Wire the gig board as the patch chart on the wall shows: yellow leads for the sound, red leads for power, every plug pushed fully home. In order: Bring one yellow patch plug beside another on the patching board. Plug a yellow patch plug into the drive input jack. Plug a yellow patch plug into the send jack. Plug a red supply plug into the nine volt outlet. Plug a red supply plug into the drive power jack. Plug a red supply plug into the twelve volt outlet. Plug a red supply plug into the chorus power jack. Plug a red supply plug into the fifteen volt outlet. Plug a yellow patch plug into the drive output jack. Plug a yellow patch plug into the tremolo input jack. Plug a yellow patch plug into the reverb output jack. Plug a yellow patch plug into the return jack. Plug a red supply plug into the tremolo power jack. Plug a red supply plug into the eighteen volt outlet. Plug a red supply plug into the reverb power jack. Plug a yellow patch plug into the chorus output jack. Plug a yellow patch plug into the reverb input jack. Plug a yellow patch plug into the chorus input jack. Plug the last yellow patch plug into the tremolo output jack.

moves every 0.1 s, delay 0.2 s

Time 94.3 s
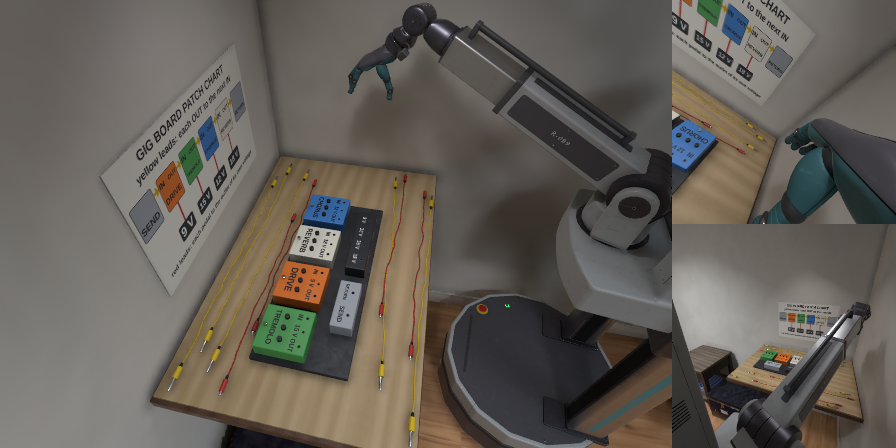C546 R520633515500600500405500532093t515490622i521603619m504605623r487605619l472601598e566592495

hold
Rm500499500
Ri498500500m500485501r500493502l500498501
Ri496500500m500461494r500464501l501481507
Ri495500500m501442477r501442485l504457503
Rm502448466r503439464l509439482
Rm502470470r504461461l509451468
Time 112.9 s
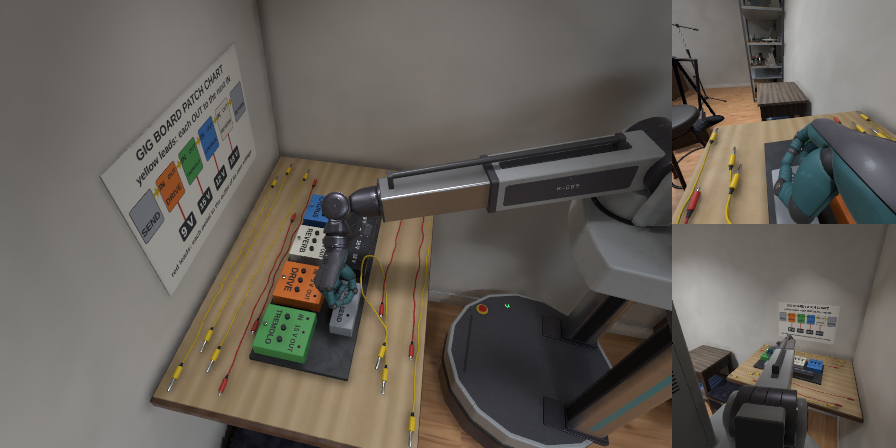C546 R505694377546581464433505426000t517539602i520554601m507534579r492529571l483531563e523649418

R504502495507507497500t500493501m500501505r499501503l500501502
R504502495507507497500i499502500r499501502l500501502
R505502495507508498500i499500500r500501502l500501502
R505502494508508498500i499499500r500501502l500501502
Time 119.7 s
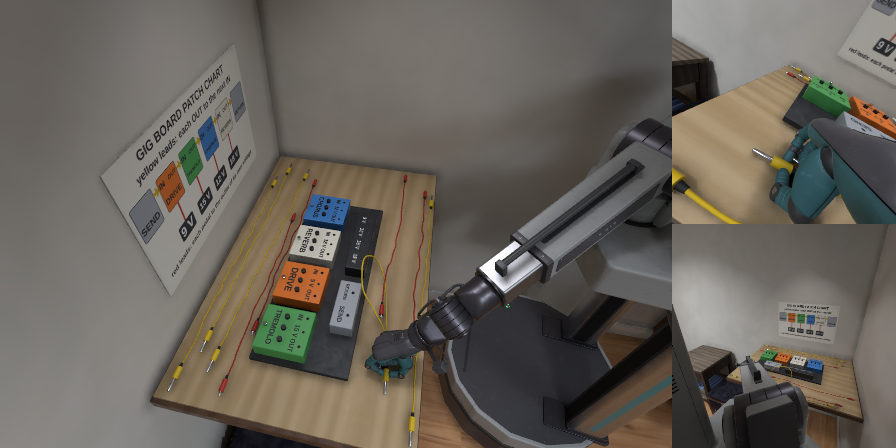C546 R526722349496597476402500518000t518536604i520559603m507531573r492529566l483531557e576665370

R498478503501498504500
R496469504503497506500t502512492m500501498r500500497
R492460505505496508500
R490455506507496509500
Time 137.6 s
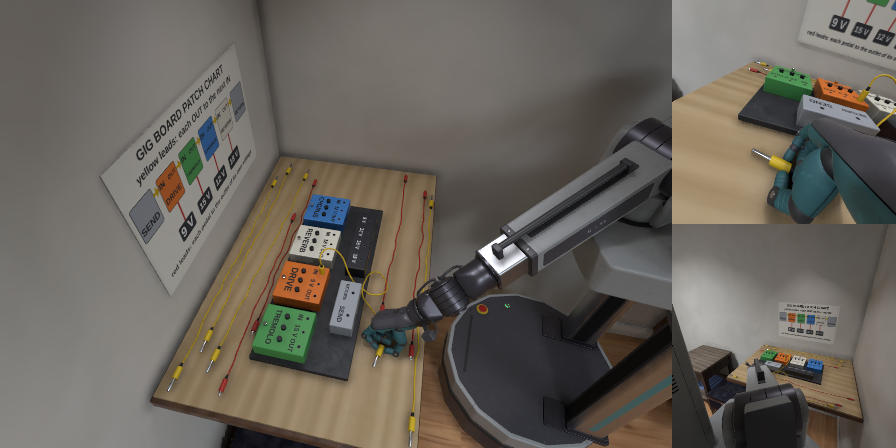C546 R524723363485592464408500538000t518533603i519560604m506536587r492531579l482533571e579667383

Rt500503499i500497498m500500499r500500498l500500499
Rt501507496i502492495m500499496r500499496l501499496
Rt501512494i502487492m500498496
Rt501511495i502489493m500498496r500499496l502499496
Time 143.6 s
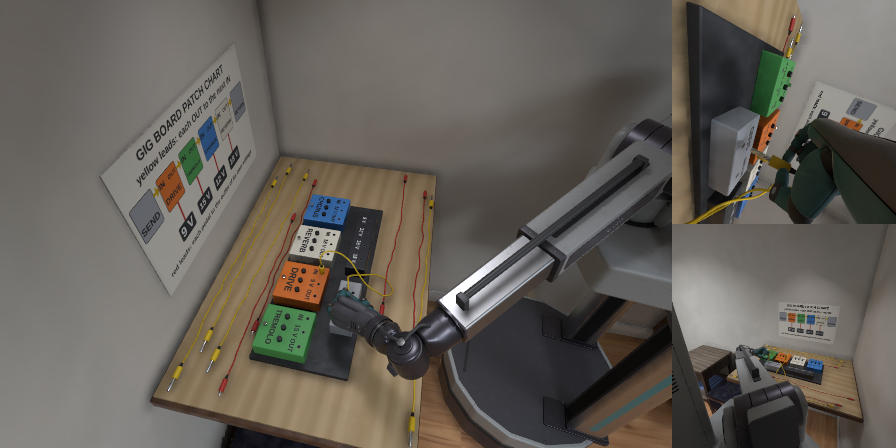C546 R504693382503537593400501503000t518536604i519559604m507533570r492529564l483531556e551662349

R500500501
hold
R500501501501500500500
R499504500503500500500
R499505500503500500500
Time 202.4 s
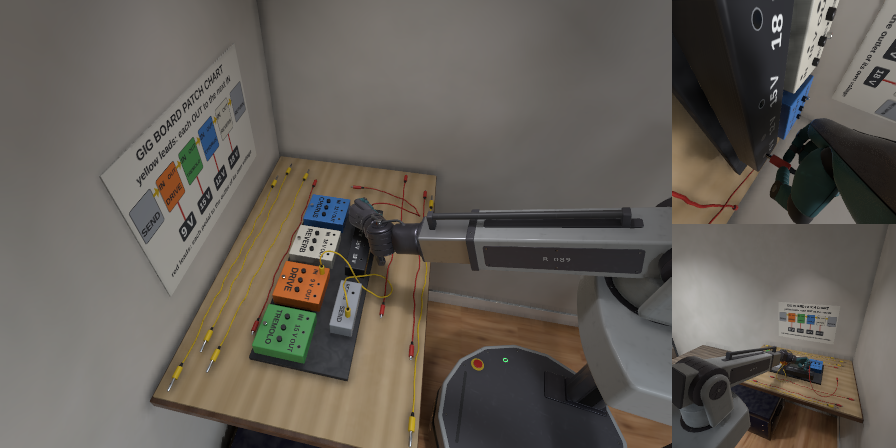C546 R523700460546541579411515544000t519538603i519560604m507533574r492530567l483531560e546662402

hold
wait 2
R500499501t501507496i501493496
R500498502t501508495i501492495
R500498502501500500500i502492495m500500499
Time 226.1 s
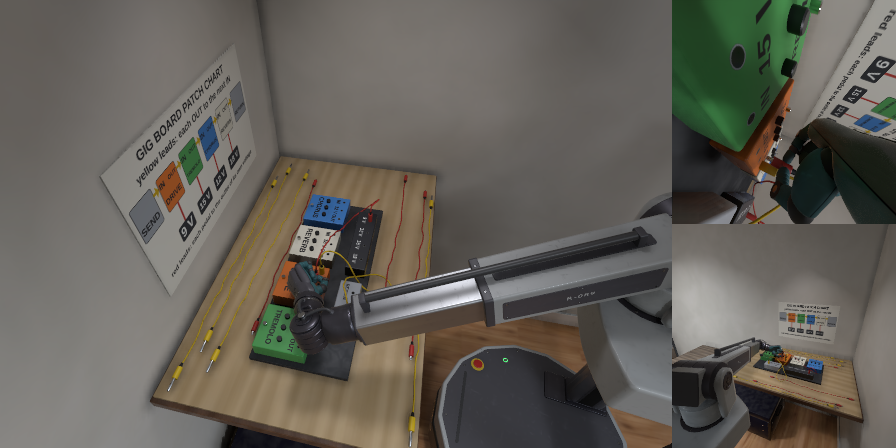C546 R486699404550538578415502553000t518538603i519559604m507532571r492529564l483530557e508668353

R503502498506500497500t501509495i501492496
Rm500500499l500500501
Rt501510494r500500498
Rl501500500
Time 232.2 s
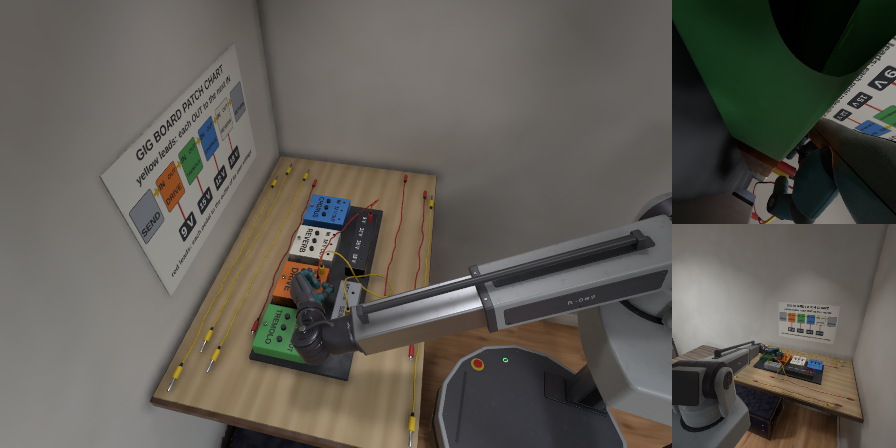C546 R487704403551531580415503553008t517528605i517568605m507533579r492529570l482531563e508675351

Rm499501503r500501503
Rl500501502
Rm500501503r500501501l501501502
Rm500501503r500501501
R497498497500500501500
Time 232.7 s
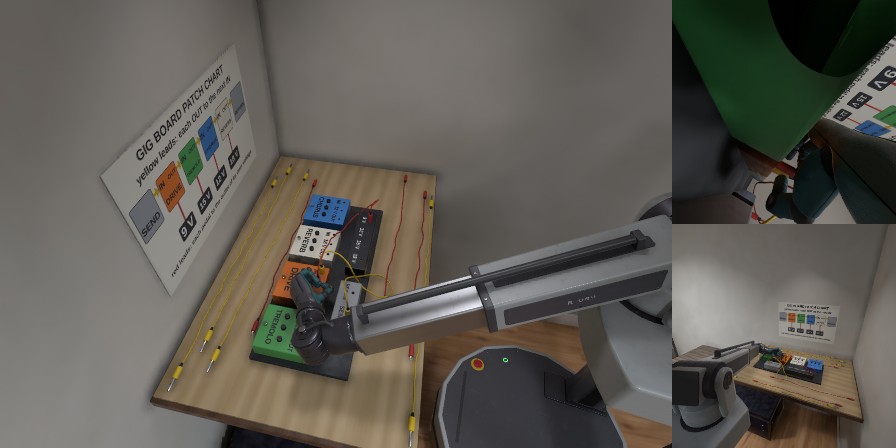C546 R487704403551531580415503553008t517529604i518567605m506535584r492531578l482532570e508675351

R493495490499499503500m500501502
R491493487498500506500
R492492490497502508500
R494491493497503510500
R494491494496504511500
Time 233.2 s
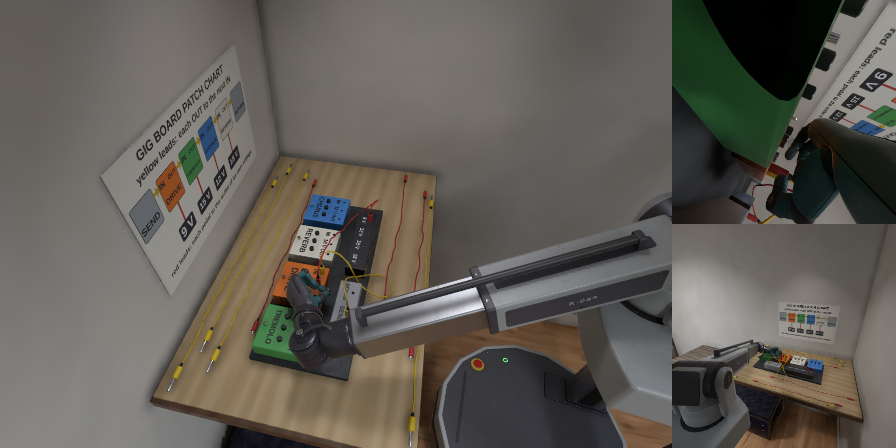C546 R484702399549535580415498553008t517529604i518567605m507536586r492531578l482532571e506672347

R495490495496504510500
R496490498497504510500
R498488501497505510500
R498488502497505510500
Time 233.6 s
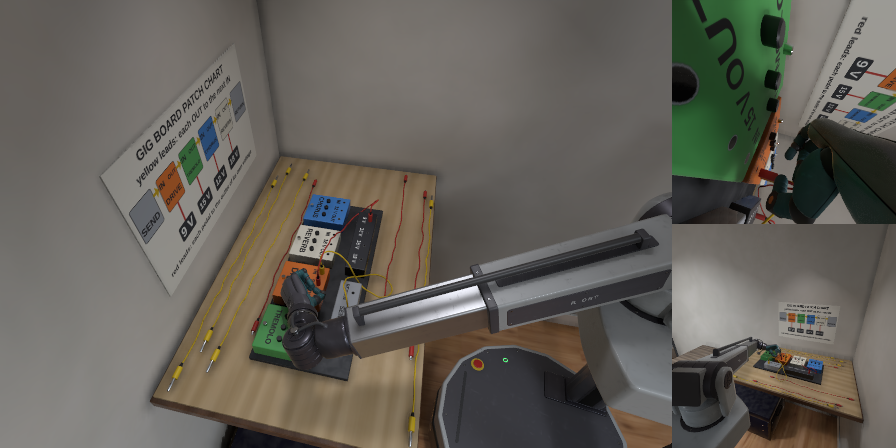C546 R482699396547547575419489558008t517529604i518567605m507536587r492531578l482532571e505666346

R499488503497505510500
R501489505497505509500
R501489506497506509500
R501489507497506509500
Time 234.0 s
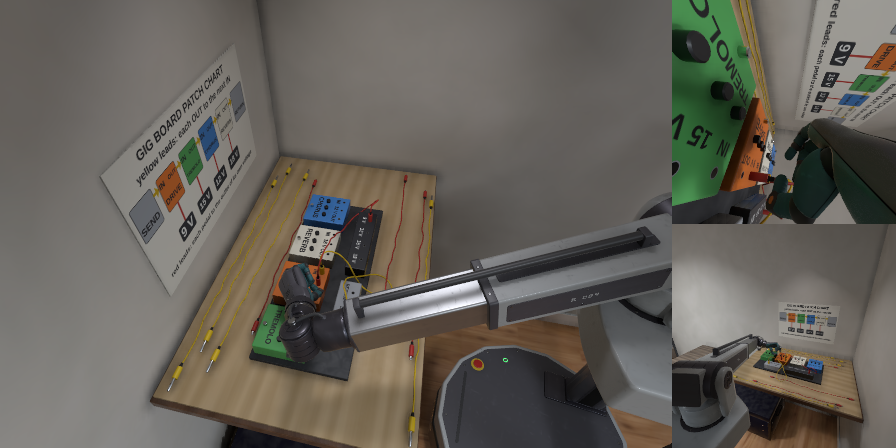C546 R481694396545557569426480565008t517529604i518567605m507536587r492531578l482532571e505660348

R502490507497506509500
R502490508497506509500
R502490508497506509500
R503490508498506509500
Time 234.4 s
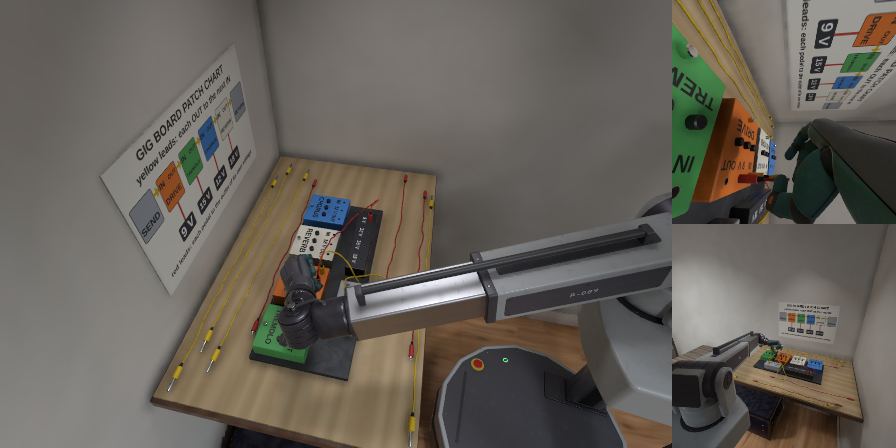C546 R482690399543566562435474572008t517529604i518567605m507536587r492531578l482532571e505654351

R503490508498506509500
R503490508498506509500
R503490509497507509500
R503490509497507509500
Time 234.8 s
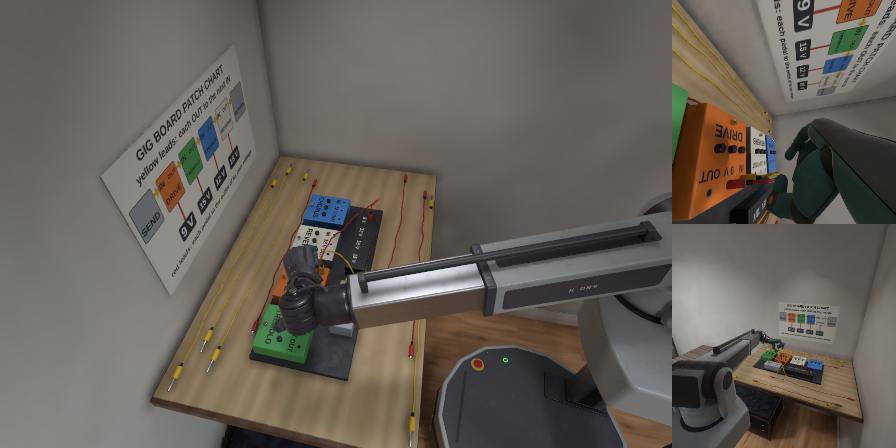C546 R483686401539573556446469578008t517529604i518567605m507536587r492531578l482532571e506649354

R502490509498506509500
R503490508498506509500
R503491508498507509500
R503491509498507509500
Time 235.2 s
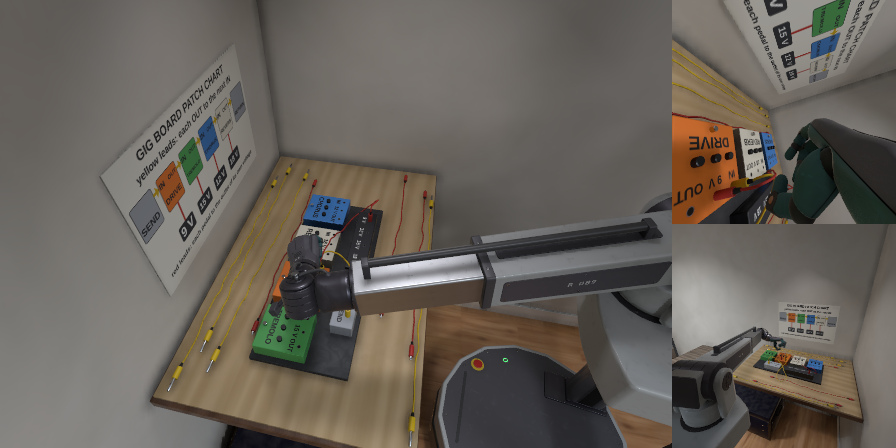C546 R483682404533580550458465584008t517529604i518567605m507536587r492531578l482532571e506644358

R503491509498507508500
R503491509498507508500
R503491509498507509500
R503491510498507509500
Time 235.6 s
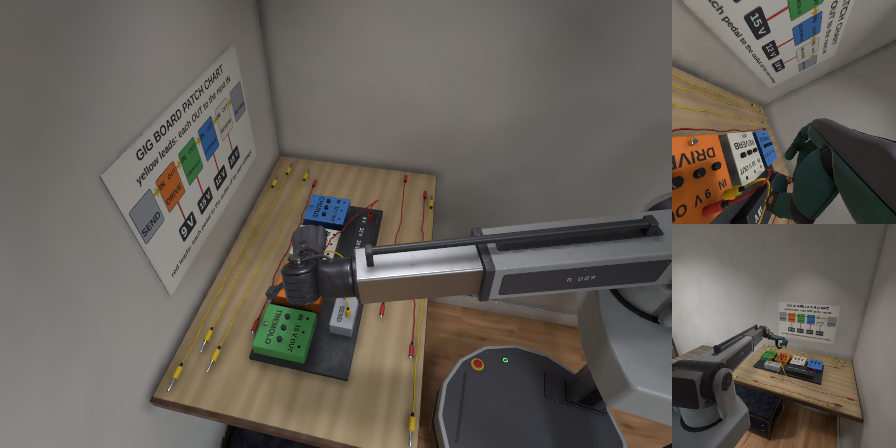C546 R485678407528586544472464589008t517529604i518567605m507536587r492531578l482532571e507639362

R504491510498507509500
R504492510498507508500
R504492510498508508500
R503492510498508508500
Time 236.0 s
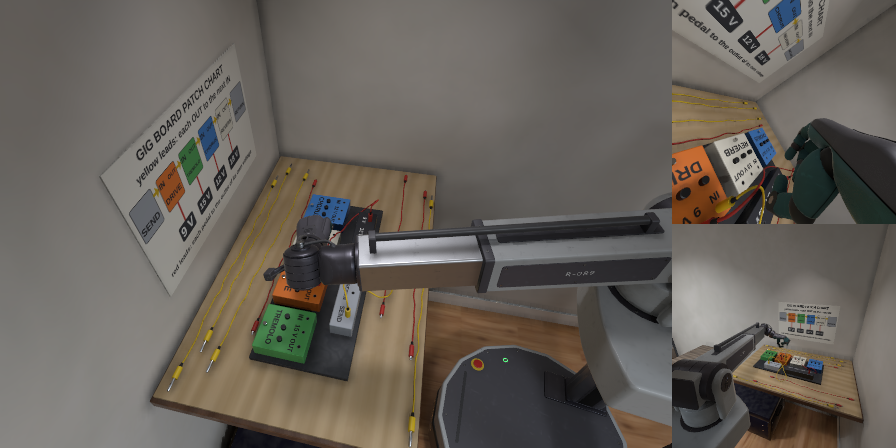C546 R486675411520590539486464592008t517529604i518567605m507536587r492531578l482532571e508635366

R504493510499508508500
R504494511499508508500
R504495512498508508500
R504495512498508508500
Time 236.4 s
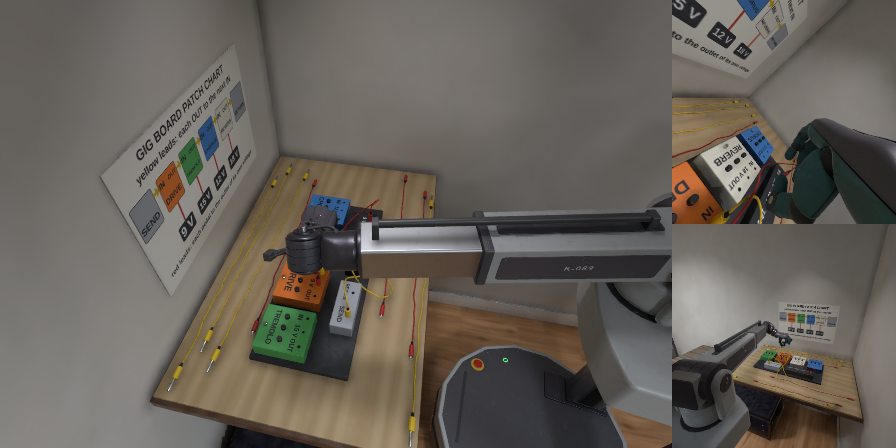C546 R487672414513593534501465594008t517529604i518567605m507536587r492531578l482532571e509631370

R506494516499509508500
R508494522499510508500
R507496521499508506500
R504498512
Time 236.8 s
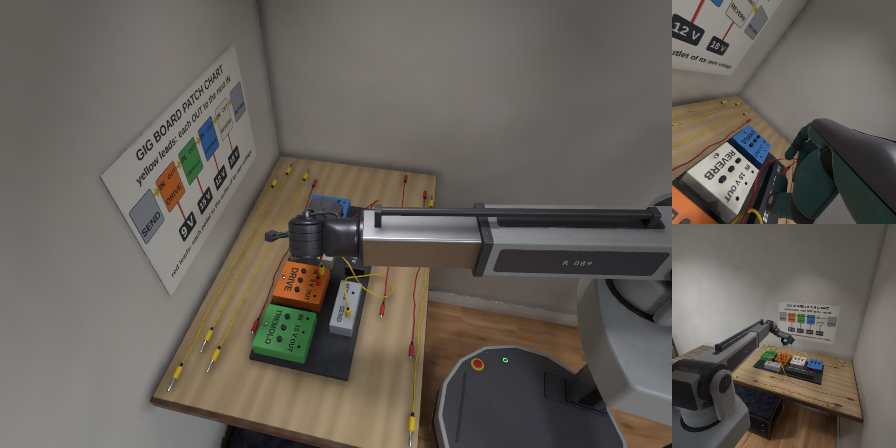C546 R489669420506595531517468593008t517529604i518567605m507536587r492531578l482532571e510628377

hold
R500500501500500500500
hold
B502498500
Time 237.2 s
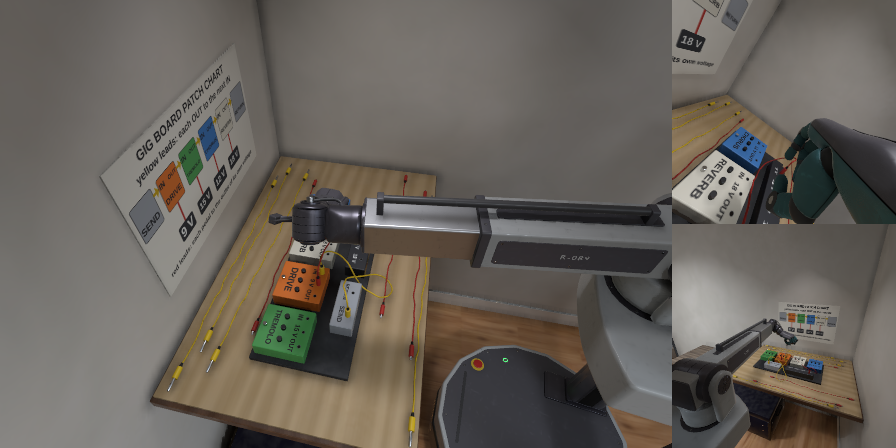C546 R491669424504595530523470592008t517529604i518567605m507536587r492531578l482532571e510627379

B508491500
B517482500
B526474500
B534466500
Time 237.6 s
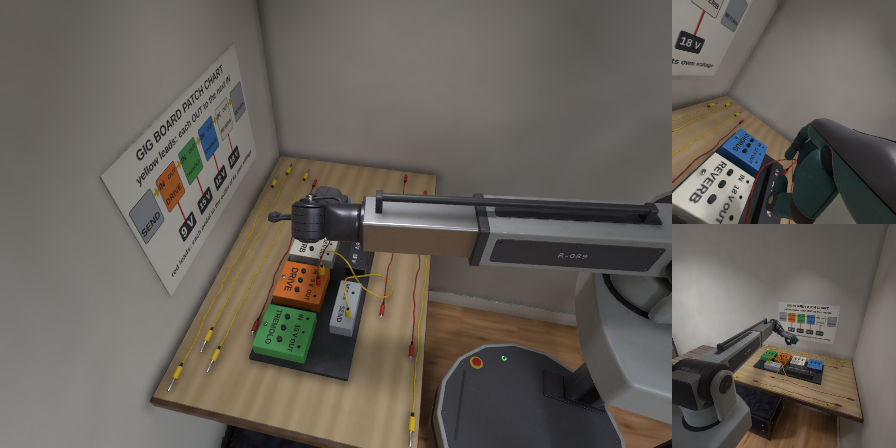C546 R489668428504595530523470592008t517529604i518567605m507536587r492531578l482532571e508627384

B540460500
B544456500
B545454500
B545454500
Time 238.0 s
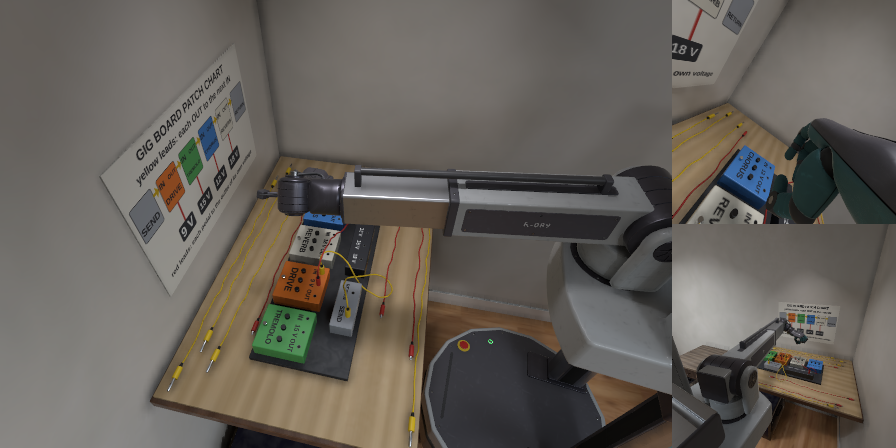C546 R478669449504595530523470592008t517529604i518567605m507536587r492531578l482532571e498628404

B543456500
B539460500
B532467500
B524475501
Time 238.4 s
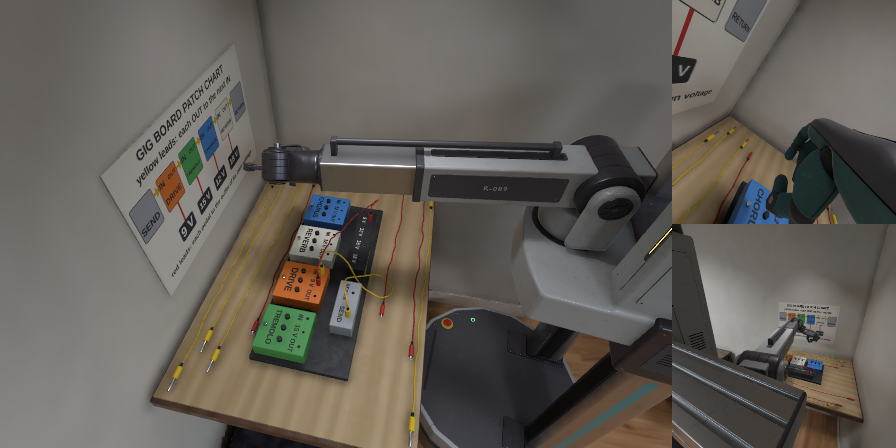C546 R467669473504595530523470593008t517529604i518567605m507536587r492531578l482532571e487627427

B515485501
B507494500
hold
hold
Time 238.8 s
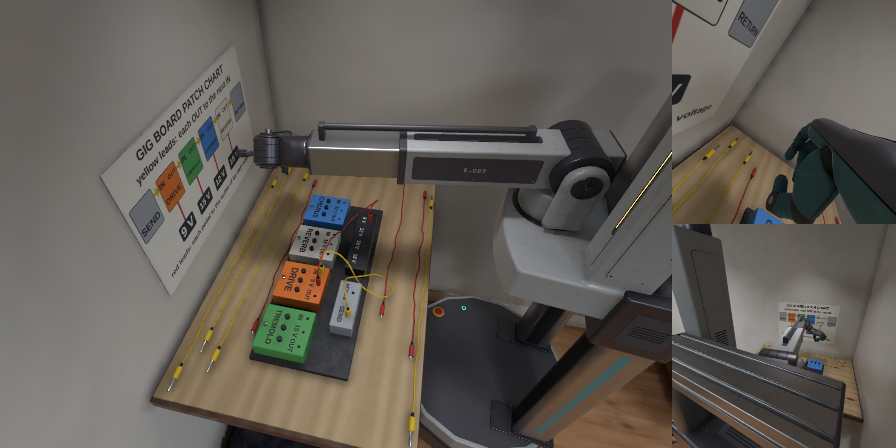C546 R463669482504595530523470593008t517529604i518567605m507536587r492531578l482532571e483627436

hold
hold
R505504512499505502500
R511508522499511505500
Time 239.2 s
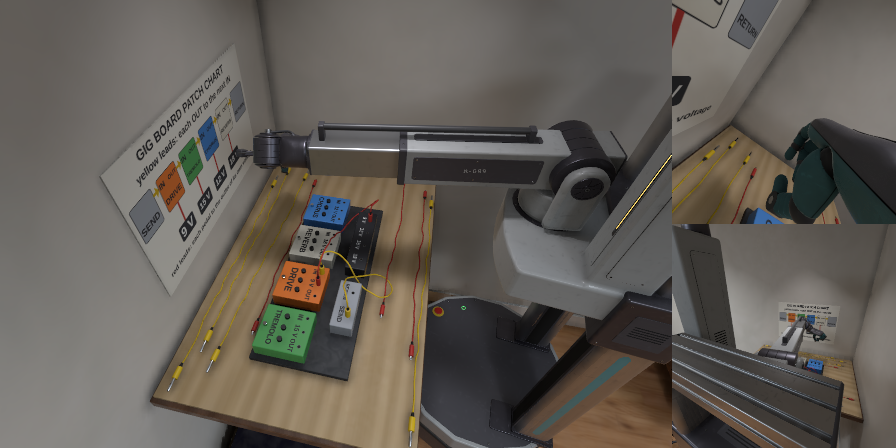C546 R463669481504595530523470593008t517529604i518567605m507536587r492531578l482532571e483627436

R510511522499512506500
R506511516499511506500
R505510513499510506500
R505511513499510506500
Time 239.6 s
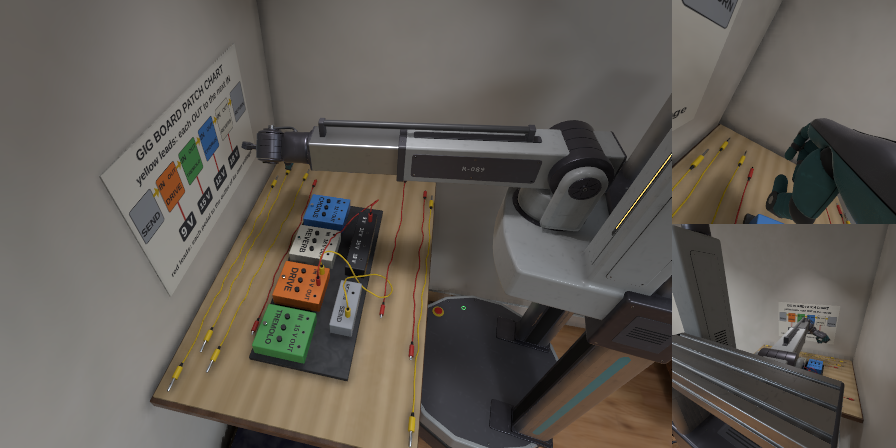C546 R466673489501596528540474588008t517529604i518567605m507536587r492531578l482532571e483630444

R504512512499511506500
R504514512499512505500
R504515511499511505500
R503515510500511506500
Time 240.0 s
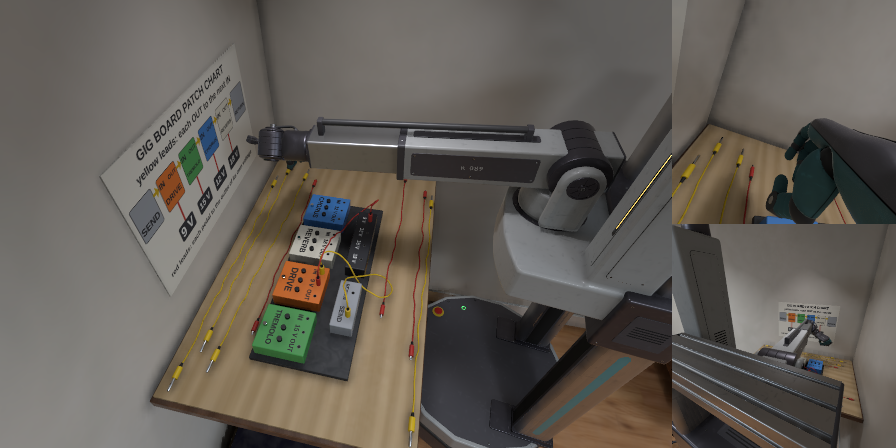C546 R468678493497596527555479581008t517529604i518567605m507536587r492531578l482532571e481633450

R503515510500511506500
R504516510500512505500
R504516510500512504500
R503516510500512505500
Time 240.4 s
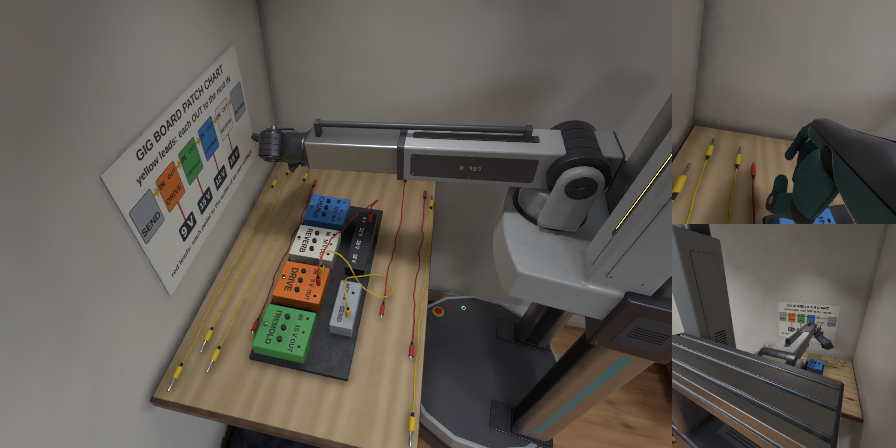C546 R470684497494596528569484570008t517529604i518567605m507536587r492531578l482532571e480638455

R503516510500511505500
R503517509500511504500
R503516509500512504500
R503516509500512504500
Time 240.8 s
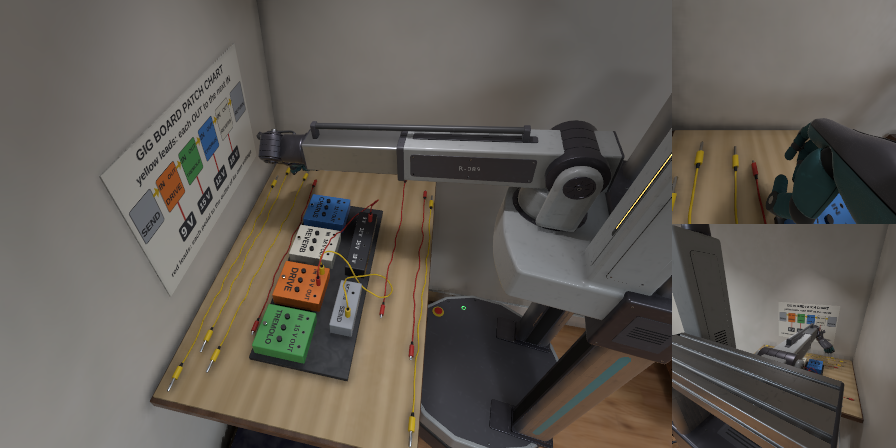C546 R471691501492595529581489557008t517529604i518567605m507536587r492531578l482532571e478643461

R503516510501512504500
R503516510501512504500
R503516509501512504500
R503516509501512503500
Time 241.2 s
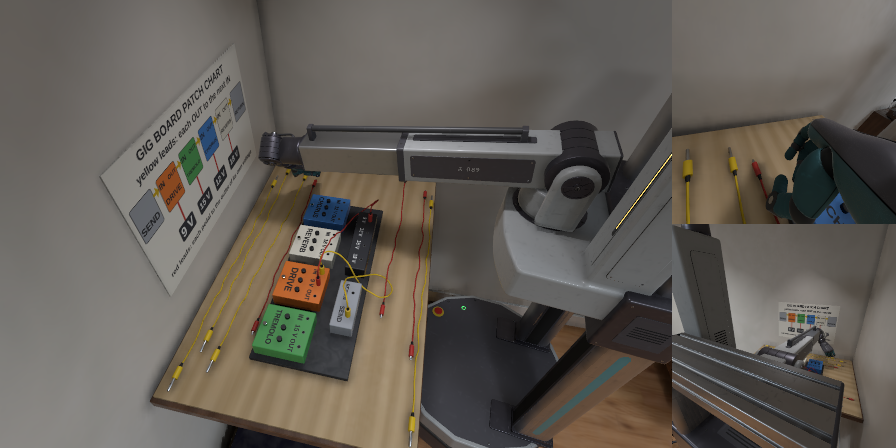C546 R472698505492594532591494542008t517529604i518567605m507536587r492531578l482532571e476649466

R503516509501512503500
R503517509501512503500
R502517508502512503500
R502517508502512503500
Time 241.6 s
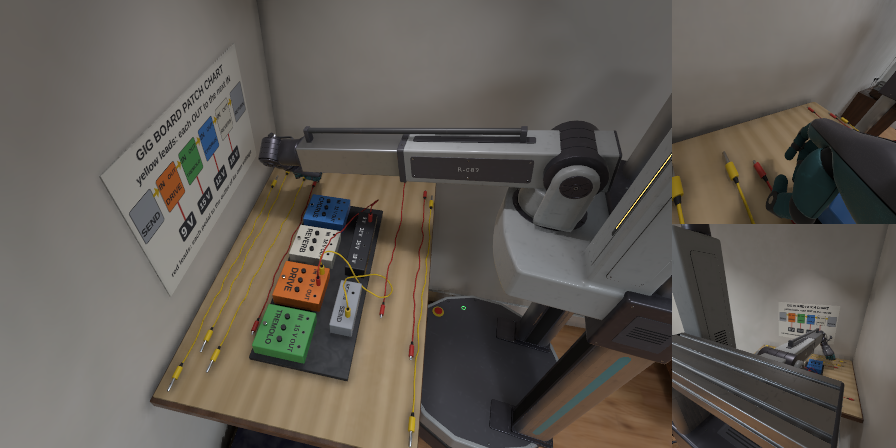C546 R474705509493593535597498525008t517529604i518567605m507536587r492531578l482532571e474654472

R502521508502514502500
R502524508502514502500
R501522506501509500500
R501516503500504499500
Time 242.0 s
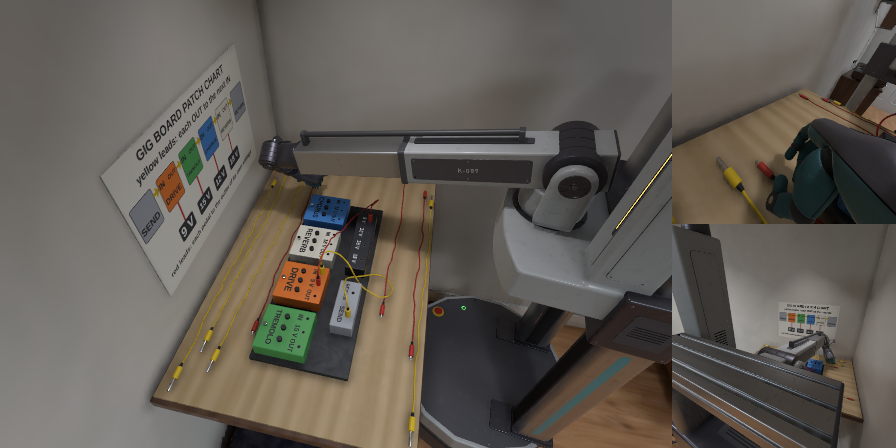C546 R475714512497592539600501505008t517529604i518567605m507536587r492531578l482532571e470662478

R500509501499501499500
hold
hold
hold
